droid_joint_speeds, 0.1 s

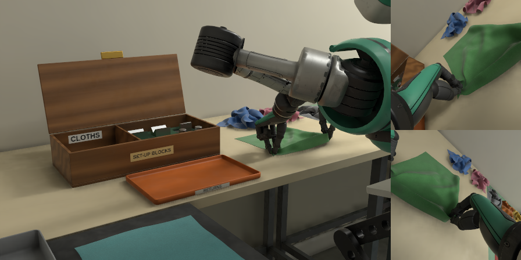R joints 86 61 -86 139 43 -83 80, 426 -130 34, 0 0 -100, 100 1 0, 0, tips 15 40 125, 25 50 125, 7 49 126, -10 43 56, -22 42 51. L joints 122 45 -123 133 48 -64 95, 442 88 16, 0 0 -100, -99 10 0, 0, tips 14 -39 125, 24 -47 125, 6 -49 126, -10 -40 58, -21 -40 53. Torso joints 200. Base. Camera -514 946 434, 82 -50 -27, -52 -85 -1

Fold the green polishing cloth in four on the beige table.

[0.05, -0.02, 0.06, -0.04, 0.09, -0.02, -0.05, 1.00, 0.000, 0.000, 0.000, 0.000, 0.000, 0.000, 0.000, 0.000, 0.000, 0.000, 0.000, 0.000, 0.000, 0.000, 0.000, 0.05, 0.01, 0.06, 0.01, 0.10, -0.08, 0.01, 1.00, 0.000, 0.000, 0.000, 0.000, 0.000, 0.000, 0.000, 0.000, 0.000, 0.001, -0.010, -0.012, 0.000, 0.000, 0.000, 0.000, 0.000, 0.000, 0.00]
